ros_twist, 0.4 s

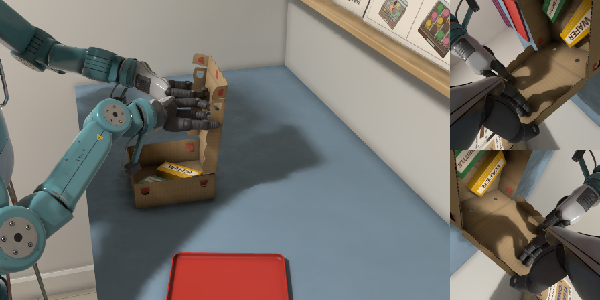R 541 -84 980, 97 -19 -17, 19 98 -3, 29, tips 15 23 125, 21 67 125, 4 67 125. L 547 59 980, 98 10 -17, -9 100 2, 24, tips 15 -26 125, 21 -65 125, 4 -66 125. Base. Camera 291 -1071 1475, 24 84 -48, 96 -27 0

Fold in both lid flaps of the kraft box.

right_twist: {linear: {x: 0.015, y: -0.030, z: -0.003}, angular: {x: 0.03, y: 0.00, z: 0.18}}
right_gripper: {position: 0.027}
right_thumb: {thumb_x: 0.001, thumb_y: 0.003, thumb_z: -0.002}
right_index: {index_x: 0.000, index_y: 0.000, index_z: 0.000}
right_middle: {middle_x: 0.000, middle_y: 0.000, middle_z: 0.000}
left_twist: {linear: {x: 0.019, y: 0.026, z: -0.003}, angular: {x: -0.01, y: 0.00, z: -0.17}}
left_gripper: {position: 0.028}
left_thumb: {thumb_x: 0.000, thumb_y: 0.000, thumb_z: 0.000}
left_index: {index_x: 0.000, index_y: 0.000, index_z: 0.000}
left_middle: {middle_x: 0.000, middle_y: 0.000, middle_z: 0.000}
cmd_vel: {linear: {x: 0.000, y: 0.000}, angular: {z: 0.000}}
